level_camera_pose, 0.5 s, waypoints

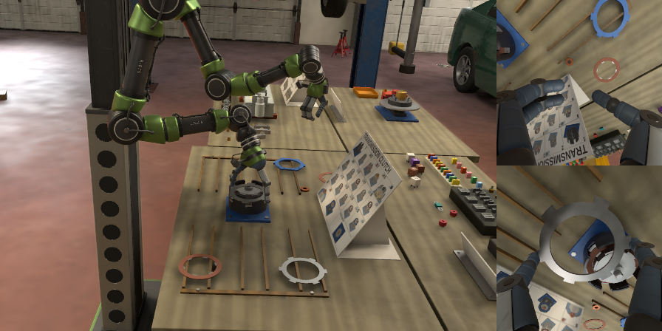R 47 708 1438, 1 100 -1, -71 1 70, 126, tips 0 -69 145, 12 77 144, -12 104 128. L 270 558 1758, -1 100 0, 64 1 77, 36, tips 0 26 130, 12 -27 131, -12 -28 131. Base. Camera 1650, 2 40 92, 100 -5 0
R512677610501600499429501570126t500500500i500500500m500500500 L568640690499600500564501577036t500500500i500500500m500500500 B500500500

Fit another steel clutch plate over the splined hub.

R512680634501600500417500556126t500512503i500482505 L568640690499600500564501577024t500495500i500505500m500506499
